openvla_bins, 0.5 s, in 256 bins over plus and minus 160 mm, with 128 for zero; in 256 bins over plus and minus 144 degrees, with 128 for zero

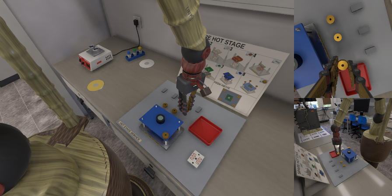R 173 43 632, 10 68 72, 89 -38 24, 23. Base. Camera 615, -10 -68 -73

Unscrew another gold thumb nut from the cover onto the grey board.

136 160 169 131 147 148 38 128 128 128
